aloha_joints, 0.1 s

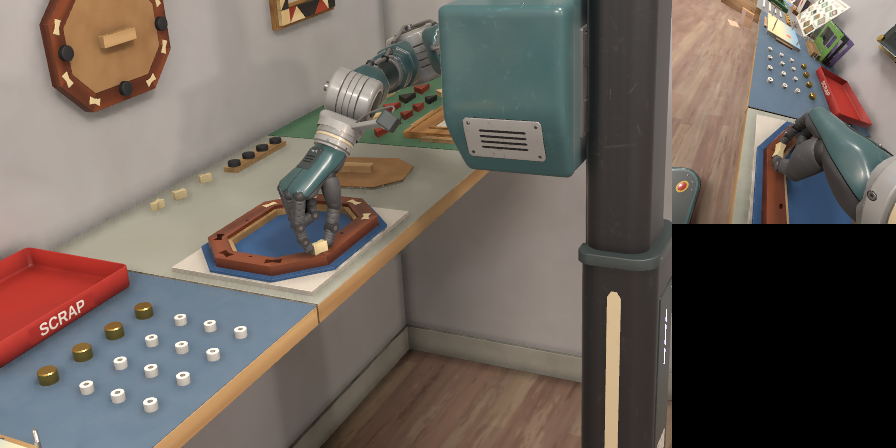R joints 72 29 -91 131 51 -58 41, 321 119 45, -7 8 -99, 38 92 5, 10, tips 15 30 124, 15 64 125, 7 45 63, -10 43 55, -22 41 51. Torso joints 675. Base. Camera -379 1159 577, 50 -78 -38, -86 -50 -9
[1.261, 0.510, -1.584, 2.293, 0.898, -1.020, 0.718, 0.10, 0.015, 0.030, 0.124, 0.015, 0.064, 0.125, 0.007, 0.045, 0.063, -0.010, 0.043, 0.055, -0.022, 0.041, 0.051, 0.675, 0.000, 0.000, 0.000]

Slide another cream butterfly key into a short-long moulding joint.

[1.253, 0.510, -1.588, 2.291, 0.885, -1.018, 0.718, 0.00, 0.015, 0.038, 0.122, 0.016, 0.056, 0.123, 0.007, 0.045, 0.063, -0.010, 0.043, 0.055, -0.021, 0.041, 0.051, 0.675, 0.000, 0.000, 0.000]
